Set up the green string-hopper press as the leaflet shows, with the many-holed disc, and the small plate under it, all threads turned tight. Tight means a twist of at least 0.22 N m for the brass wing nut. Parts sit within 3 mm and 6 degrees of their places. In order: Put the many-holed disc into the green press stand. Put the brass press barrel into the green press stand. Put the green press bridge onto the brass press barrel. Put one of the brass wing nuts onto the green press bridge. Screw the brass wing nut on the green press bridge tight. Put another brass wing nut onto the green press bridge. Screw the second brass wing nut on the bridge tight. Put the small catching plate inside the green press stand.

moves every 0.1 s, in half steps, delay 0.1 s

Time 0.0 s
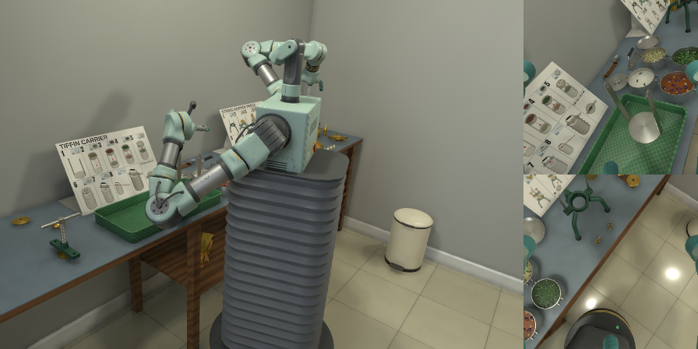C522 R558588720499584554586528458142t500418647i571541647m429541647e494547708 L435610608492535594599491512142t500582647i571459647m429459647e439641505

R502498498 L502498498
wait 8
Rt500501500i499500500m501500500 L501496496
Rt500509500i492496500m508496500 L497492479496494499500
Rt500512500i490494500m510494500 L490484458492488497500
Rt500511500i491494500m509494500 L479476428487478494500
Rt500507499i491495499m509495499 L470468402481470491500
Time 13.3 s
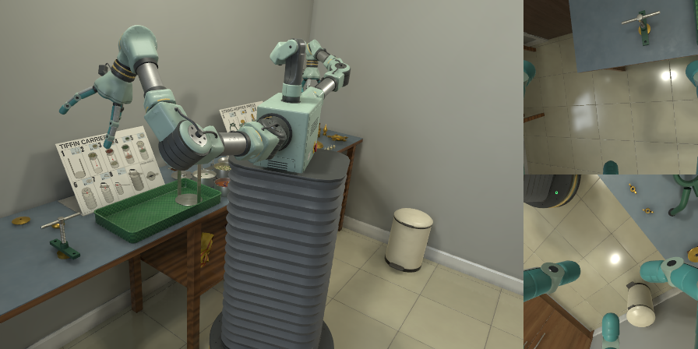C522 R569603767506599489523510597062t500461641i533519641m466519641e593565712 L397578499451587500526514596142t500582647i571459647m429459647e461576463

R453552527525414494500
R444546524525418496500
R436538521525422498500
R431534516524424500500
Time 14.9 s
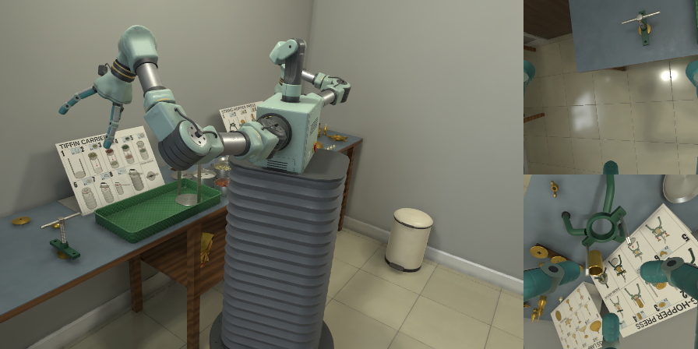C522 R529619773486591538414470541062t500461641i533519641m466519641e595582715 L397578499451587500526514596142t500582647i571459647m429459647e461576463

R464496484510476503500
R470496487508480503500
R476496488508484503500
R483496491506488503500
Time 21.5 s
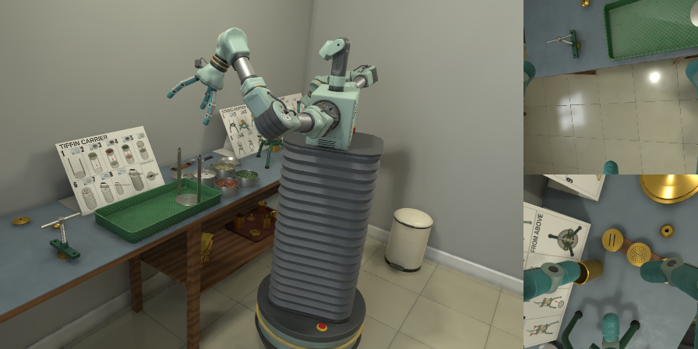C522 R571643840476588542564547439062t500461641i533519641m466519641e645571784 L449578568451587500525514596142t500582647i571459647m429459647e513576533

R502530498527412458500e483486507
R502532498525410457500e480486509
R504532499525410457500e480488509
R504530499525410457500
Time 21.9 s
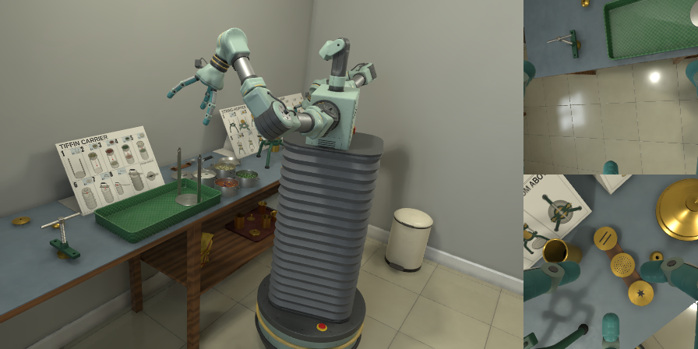C522 R571649840476587542594532489062t500461641i533519641m466519641e642567786 L449578568451587500525514596142t500582647i571459647m429459647e513576533

R504530499525412457500
R502530498525412457500
R502530498525412457500
R502530498525410457500
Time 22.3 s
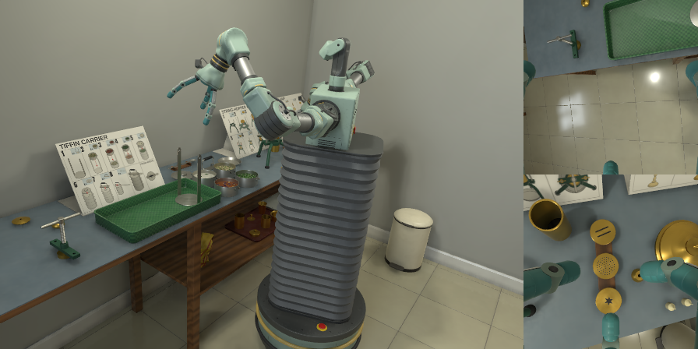C522 R571654840476587542593508537062t500461641i533519641m466519641e638565787 L449578568451587500525514596142t500582647i571459647m429459647e513576533

R502530498525410457500
R502532498525410457500
R502532498525412457500
R504532499525412457500
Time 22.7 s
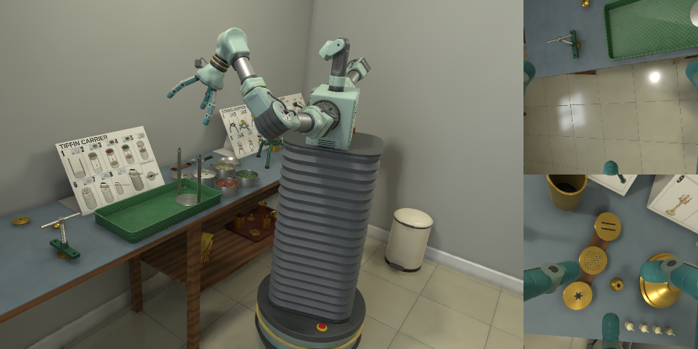C522 R571659840476587542568484571062t500461641i533519641m466519641e634563789 L449578568451587500525514596142t500582647i571459647m429459647e513576533

R502530498524412459500
R502530498524410459500
R502530498525410457500
R504532499525412457500
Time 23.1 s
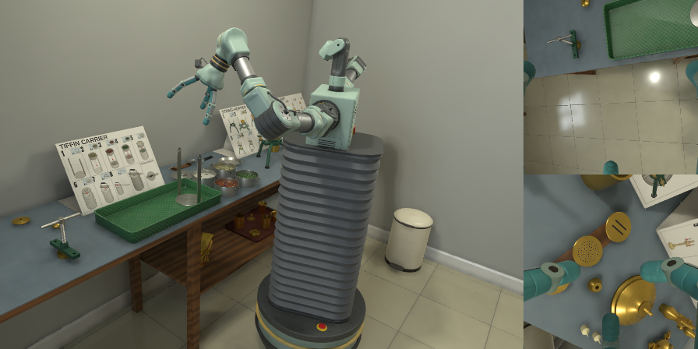C522 R571664840475587542523463590062t500461641i533519641m466519641e628561791 L449578568451587500525514596142t500582647i571459647m429459647e513576533

R504532499525412457500
R502532498525412457500
R502530498525412457500
R502530498525412457500e476514514
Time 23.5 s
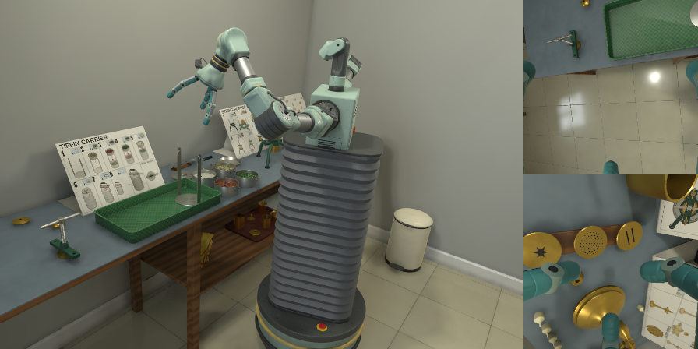C522 R571670840476587542464452580062t500461641i533519641m466519641e621561794 L449578568451587500525514596142t500582647i571459647m429459647e513576533

R502530498525412457500e488522512
R502530498524412459500e500528510
R502530498524414459500e500530510
R504524499522426465500e501526508
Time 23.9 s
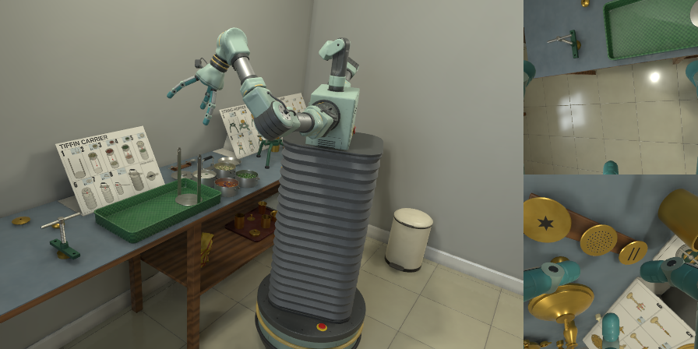C522 R571674840476587542427455551062t500461641i533519641m466519641e620564796 L449578568451587500525514596142t500582647i571459647m429459647e513576533

R502520498516442472500e501520506
R502512498511464483500
R502504500
hold
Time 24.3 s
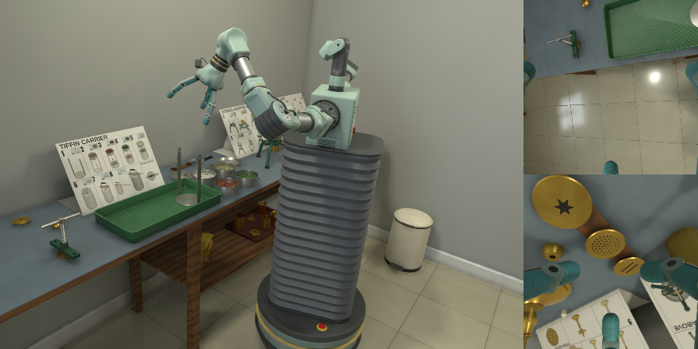C522 R572678840476587542409464522062t500461641i533519641m466519641e620567797 L449578568451587500525514596142t500582647i571459647m429459647e513576533

hold
hold
R500498500495508503500
R500498500493518507500
R500498502488532512500
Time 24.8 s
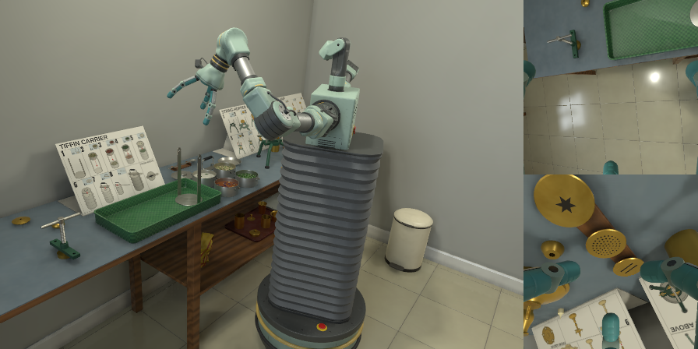C522 R572678840475587542409464521062t500461641i533519641m466519641e620568797 L449578568451587500525514596142t500582647i571459647m429459647e513576533

R500498502485544518500
R499498504483552522500
R499498504482556524500
R499498504480556523500
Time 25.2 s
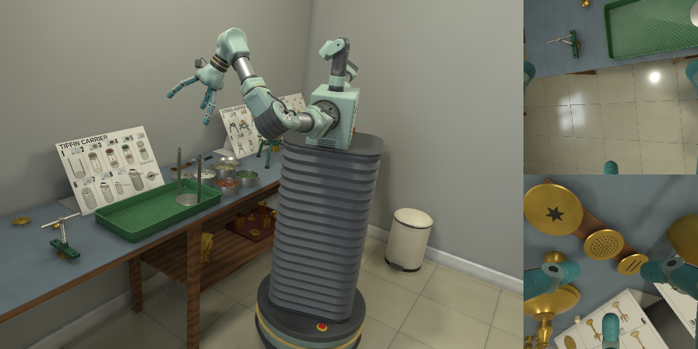C522 R571678841477588541418459541062t500461641i533519641m466519641e620568797 L449578568451587500525514596142t500582647i571459647m429459647e513576533

R499498504480558523500
R499498504481558521500
R499500504483558522500
R499500504483558522500
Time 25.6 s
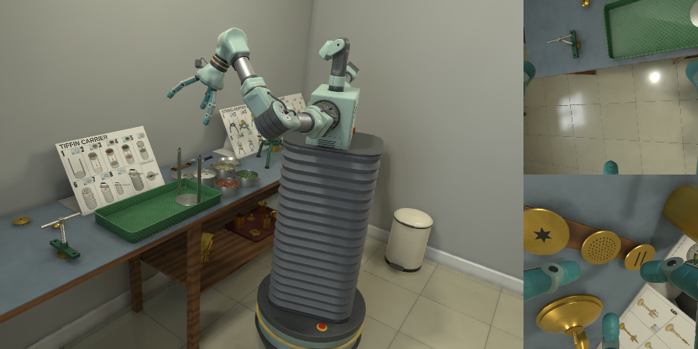C522 R571678841478590538440456567062t500461641i533519641m466519641e621569797 L449578568451587500525514596142t500582647i571459647m429459647e513576533

R499500504483558522500
R499500504483558522500
R497500504483558522500
R497502504483558520500
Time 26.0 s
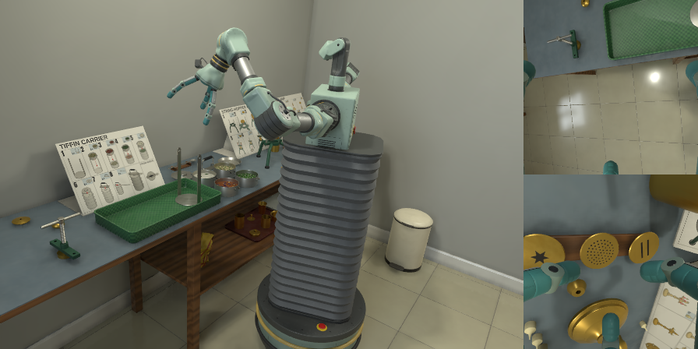C522 R571678842479591537470459586062t500461641i533519641m466519641e622571797 L449578568451587500525514596142t500582647i571459647m429459647e513576533

R497502504483558520500
R500502502483558520500
R500502502483558520500
R502502502483558518500
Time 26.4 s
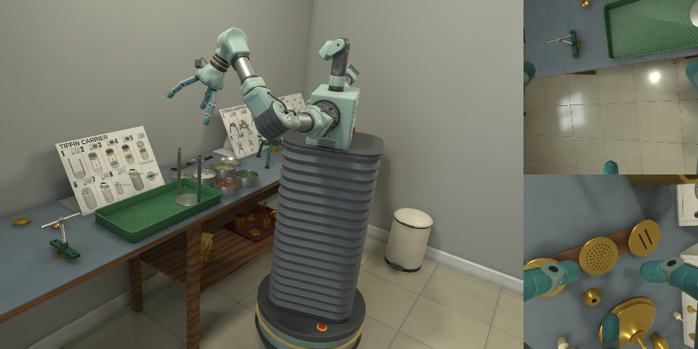C522 R570679843480592534502466594062t500461641i533519641m466519641e622573797 L449578568451587500525514596142t500582647i571459647m429459647e513576533

R502502502483558518500
R500502502485558518500
R500502502485560518500
R500502502485560518500
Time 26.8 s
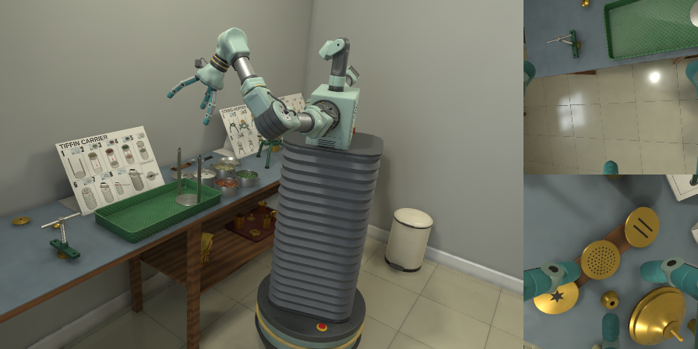C522 R570680843482593532534476591062t500461641i533519641m466519641e623575798 L449578568451587500525514596142t500582647i571459647m429459647e513576533

R500502502485560518500
R500502502485560516500
R500502502485560516500
R500502502485560516500
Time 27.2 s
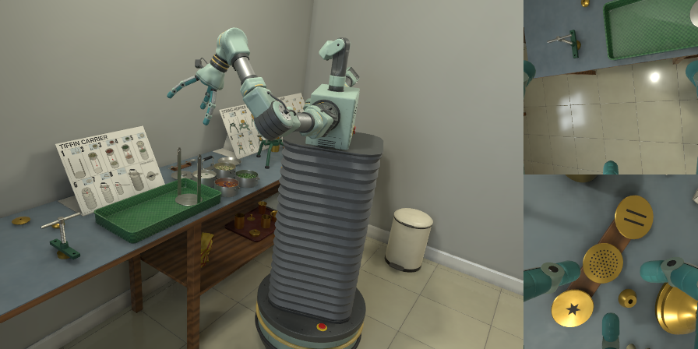C522 R570681844483594530563487576062t500461641i533519641m466519641e623577798 L449578568451587500525514596142t500582647i571459647m429459647e513576533

R500504500485560516500
R500504500485560516500
R500504500486560514500
R502502502486562514500
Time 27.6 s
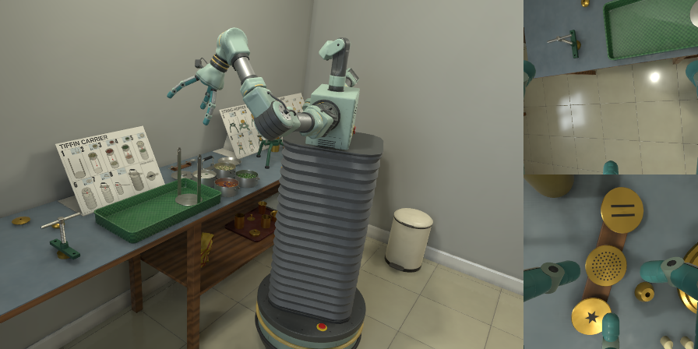C522 R570682844484595528585499552062t500461641i533519641m466519641e622579798 L449578568451587500525514596142t500582647i571459647m429459647e513576533

R500502502486562514500e502520502
R500502502486562514500
R500502500486560512500
R500504500488560512500
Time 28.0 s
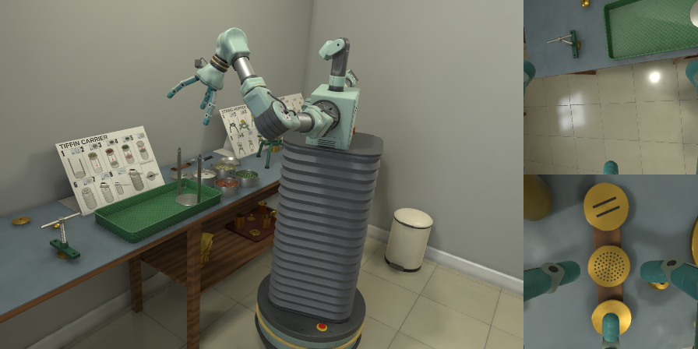C522 R569682844486596525598510517062t500461641i533519641m466519641e622581799 L449578568451587500525514596142t500582647i571459647m429459647e513576533

R500504500488560512500
R500504500488562512500
R502502502488562512500
R502502502488562512500
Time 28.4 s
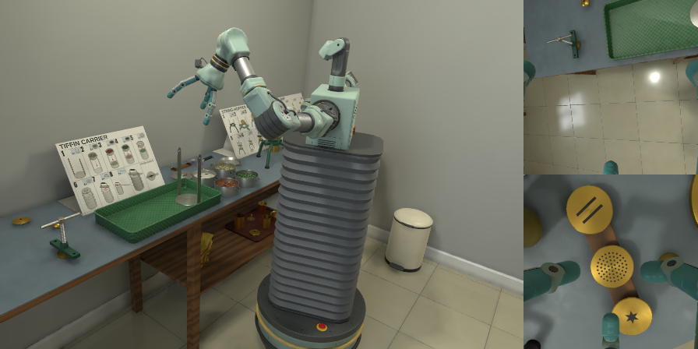C522 R569683844487597523598516488062t500461641i533519641m466519641e622583799 L449578568451587500525514596142t500582647i571459647m429459647e513576533

R500502500488562510500
R500502500488562510500
R500502500488562510500
R500502500488562510500
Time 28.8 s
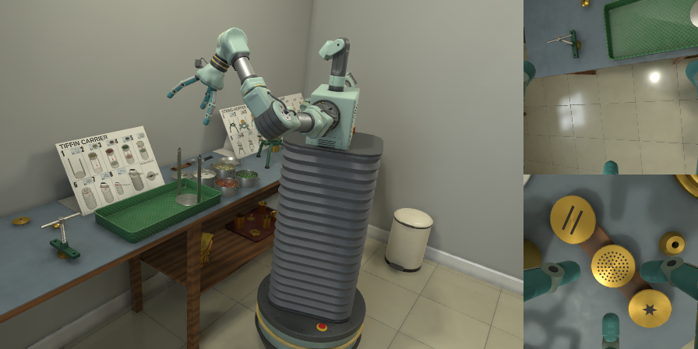C522 R569684845489597520585520452062t500461641i533519641m466519641e621584800 L449578568451587500525514596142t500582647i571459647m429459647e513576533

R500504500489562508500
R500504502489562508500
R502504502491562509500
R502502500491562509500
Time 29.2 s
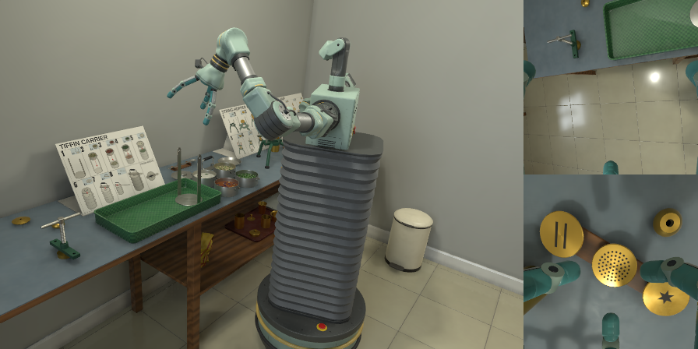C522 R569685845490598518567520428062t500461641i533519641m466519641e620585800 L449578568451587500525514596142t500582647i571459647m429459647e513576533

R500502500491562509500
R500502500491564509500
R500504500491564507500
R502504500491564507500
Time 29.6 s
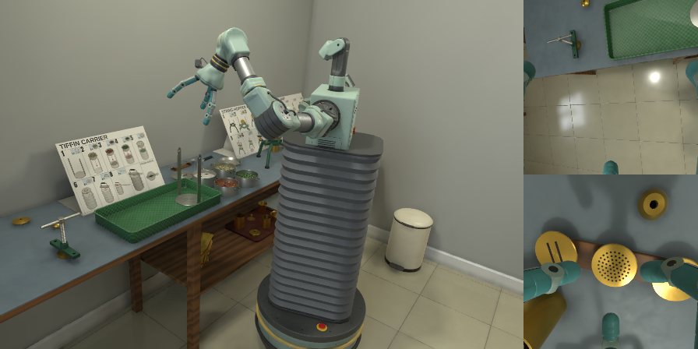C522 R569686845491598516538518409062t500461641i533519641m466519641e619587800 L449578568451587500525514596142t500582647i571459647m429459647e513576533

R502504500491562507500
R500502500491562507500
R500502500491562507500
R500502500491564505500
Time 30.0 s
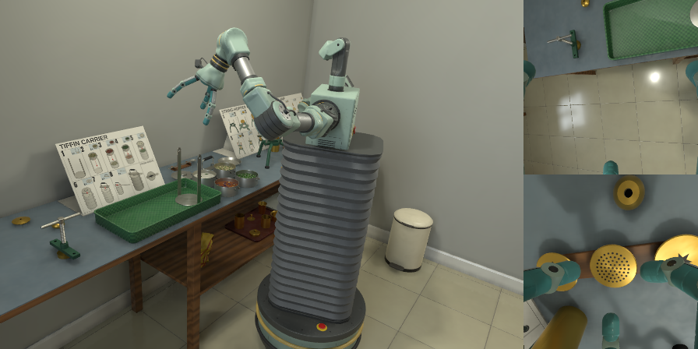C522 R569687845493599514505514401062t500461641i533519641m466519641e618588801 L449578568451587500525514596142t500582647i571459647m429459647e513576533

R502504500491564505500
R500504500491564505500
R502504500491564503500
R500504500493564503500
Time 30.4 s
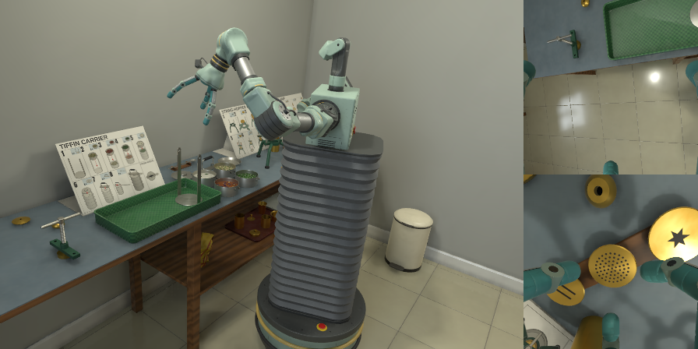C522 R569688846494599511471509405062t500461641i533519641m466519641e616589801 L449578568451587500525514596142t500582647i571459647m429459647e513576533

R500502498493560503500
R500500498496544501500
R502498498
hold
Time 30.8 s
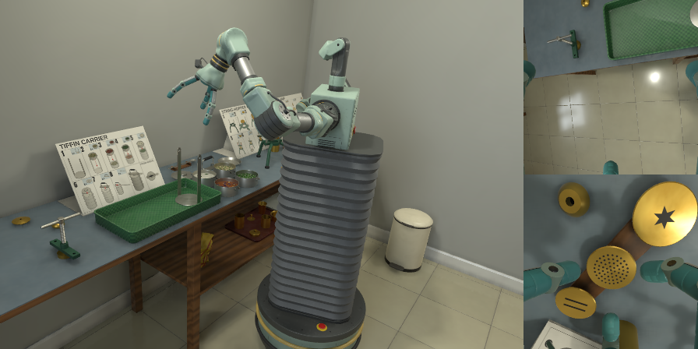C522 R569689846496600509442505419062t500461641i533519641m466519641e615591802 L449578568451587500525514596142t500582647i571459647m429459647e513576533

hold
hold
R502500500498520502500
R500502500495538503500
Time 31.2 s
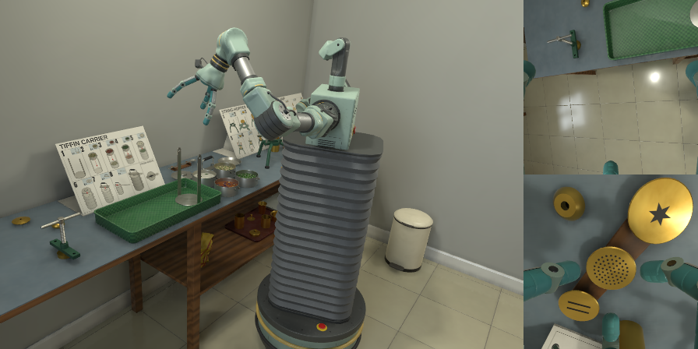C522 R569689846496600509438504421062t500461641i533519641m466519641e615591802 L449578568451587500525514596142t500582647i571459647m429459647e513576533

R500502500493554503500
R500502500493560503500
R500502500494564501500
R500504500494564501500
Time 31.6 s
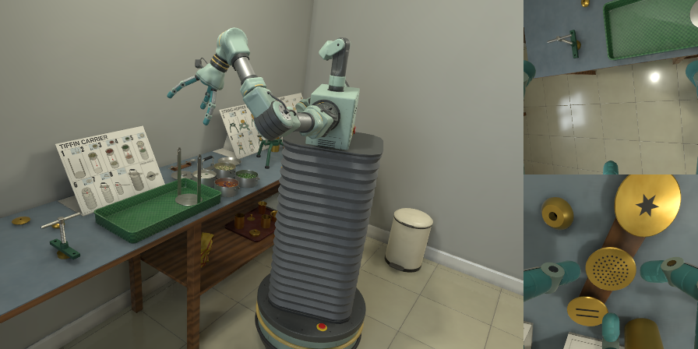C522 R569689846497600507422501437062t500461641i533519641m466519641e614592802 L449578568451587500525514596142t500582647i571459647m429459647e513576533

R502504500496564499500
R502504500496564499500
R502502498496564499500
R500502498494564499500
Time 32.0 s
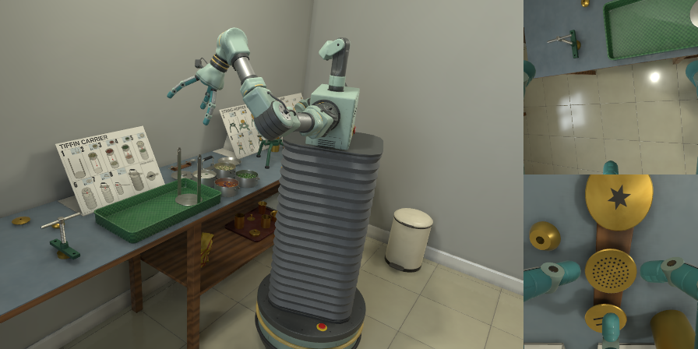C522 R569691846499600504404500472062t500461641i533519641m466519641e612594802 L449578568451587500525514596142t500582647i571459647m429459647e513576533

R500502500494564499500
R500504500494564499500
R500506500496562499500
R502508500496556499500
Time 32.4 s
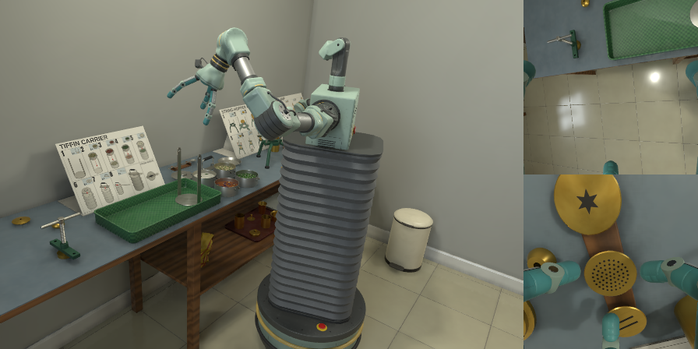C522 R569691846500600502400500501062t500461641i533519641m466519641e611596803 L449578568451587500525514596142t500582647i571459647m429459647e513576533

R502520498498542500500
R502530498498526500500
R502528498500512500500
hold
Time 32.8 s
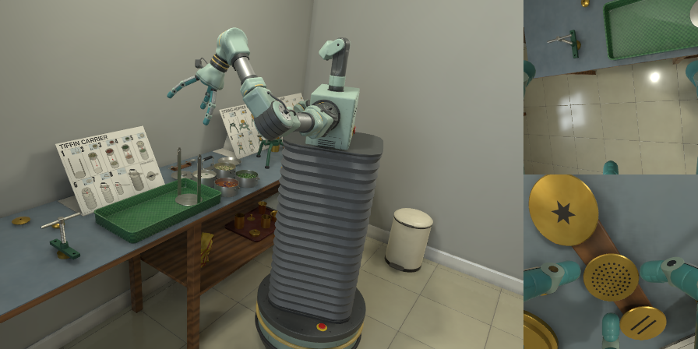C522 R569694846501600500404501527062t500461641i533519641m466519641e610598803 L449578568451587500525514596142t500582647i571459647m429459647e513576533

hold
hold
hold
R500500498t500502498i498499497m502499497
R498502500t500503499i498499499m503498499
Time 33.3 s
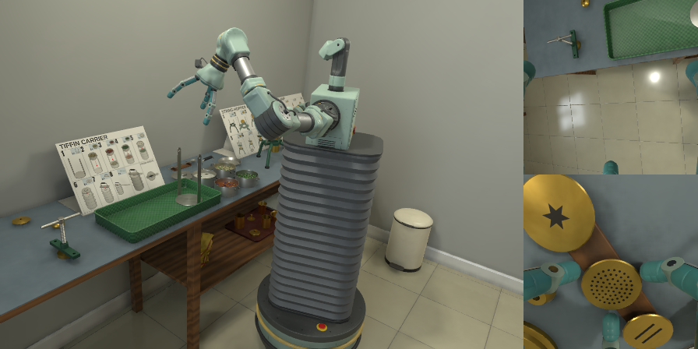C522 R569697846501600500404501529062t500461641i533519641m466519641e609599803 L449578568451587500525514596142t500582647i571459647m429459647e513576533

R498506500502500502500t500505499i494497499m506496499
R500506500t500501500i499500500m501500500
Rt500501500i497498498m503498498
Rt500502500i497498498m504498498
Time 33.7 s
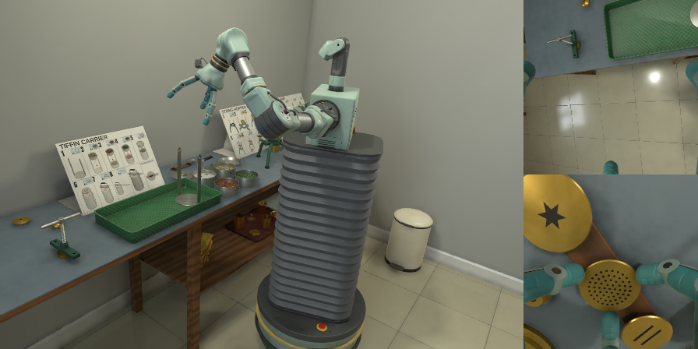C522 R568698846500600500404500529053t500465639i529517639m471517639e608600803 L449578568451587500525514596142t500582647i571459647m429459647e513576533

Rt500503499i497498498m504498498
Rt500503498i497498498m503498498
Rt500502498i498499498
Rt500501499i500500499m501499499
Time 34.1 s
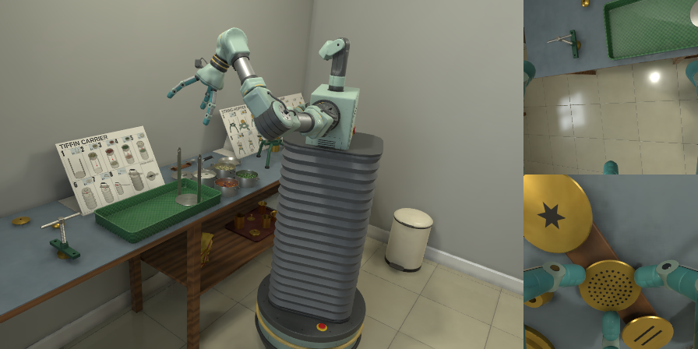C522 R568698846500600501404500529049t500466638i528516637m472516637e609600803 L449578568451587500525514596142t500582647i571459647m429459647e513576533

Rt500500499m500499499
Rt500499500i501500500m499500500
Rt500501500m500499500
Rt500503499i498499499m503498498
Rm503498499
Rt500503497i496497497m504497497
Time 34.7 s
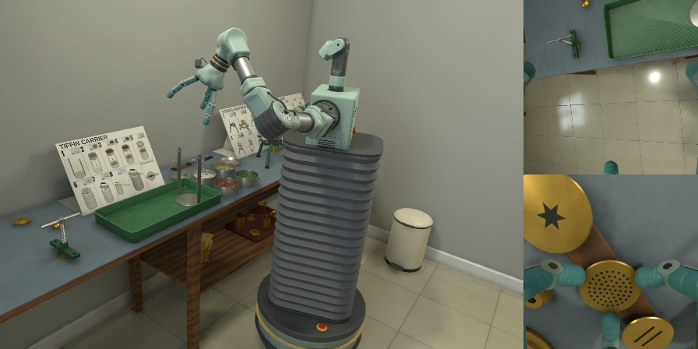C522 R568698846500600500404500529050t500466638i528516636m472516636e608600803 L449578568451587500525514596142t500582647i571459647m429459647e513576533

Rt500503498i495497497m505497497
Rm506497496
hold
Rm505498497
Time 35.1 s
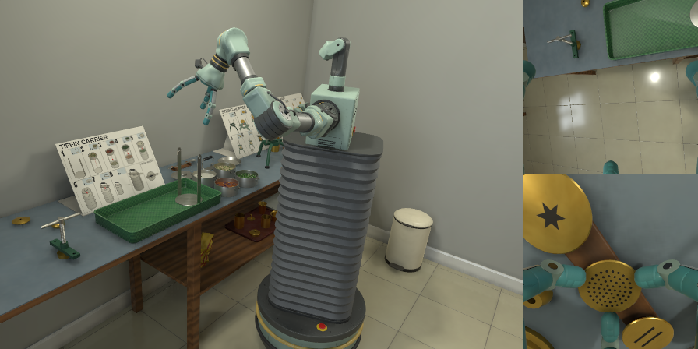C522 R568698846500600500404500529049t500467636i528516635m472516635e608600803 L449578568451587500525514596142t500582647i571459647m429459647e513576533

R502496498
R502494498
hold
R500492498
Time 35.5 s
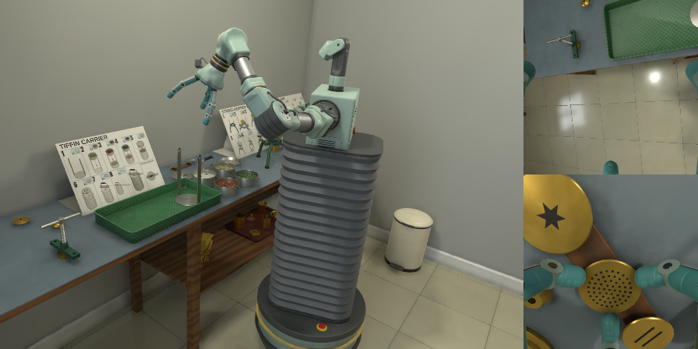C522 R568698846500600500404500529049t500467636i528516635m472516634e609600803 L449578568451587500525514596142t500582647i571459647m429459647e513576533

hold
hold
R502494498
hold
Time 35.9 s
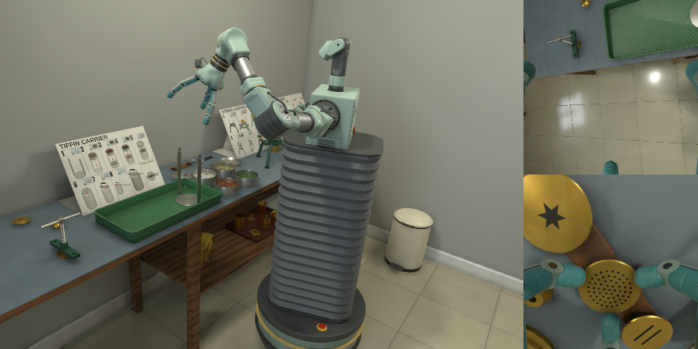C522 R568697846500600500404500529049t500467636i528516635m472516634e609600803 L449578568451587500525514596142t500582647i571459647m429459647e513576533

hold
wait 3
R500478498
R498454498500498500500
R495422493502494500500t500504498m504498499
